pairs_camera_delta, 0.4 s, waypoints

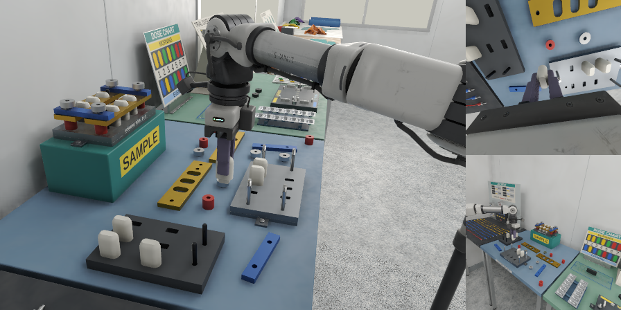R -13 18 680, -5 90 43, 25 -41 88, 18. Base. Camera 429, 4 -90 -44

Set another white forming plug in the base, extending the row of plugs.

position x=+53 y=-11 z=+61 rotation rx=+0.2 ry=+0.2 rz=-0.2 grip=-18 | base forward=+0 left=+0 turn_left=+0.0
